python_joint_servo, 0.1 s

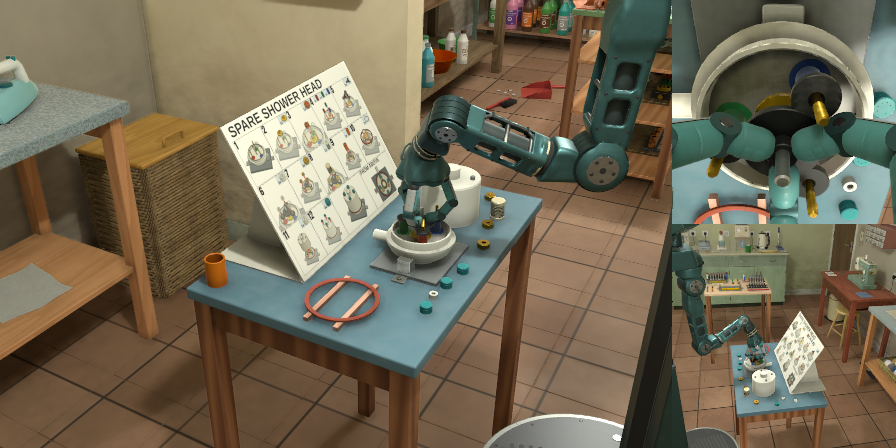R joints -7 -2 116 -32 -89 -131, 398 -19 81, 0 0 -100, -66 76 0, 13, tips 0 -15 136, 12 7 135, -13 7 135. Torso joints 766. Base. Camera 302 1232 766, 18 -86 -48, -98 -19 -2
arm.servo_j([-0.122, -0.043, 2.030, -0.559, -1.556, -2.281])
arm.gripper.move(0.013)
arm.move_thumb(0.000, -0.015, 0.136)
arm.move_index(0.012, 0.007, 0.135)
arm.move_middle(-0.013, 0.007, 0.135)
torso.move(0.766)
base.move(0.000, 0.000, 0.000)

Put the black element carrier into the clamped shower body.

arm.servo_j([-0.122, -0.043, 2.030, -0.559, -1.555, -2.280])
arm.gripper.move(0.016)
arm.move_thumb(0.000, -0.017, 0.136)
arm.move_index(0.014, 0.008, 0.136)
arm.move_middle(-0.014, 0.008, 0.136)
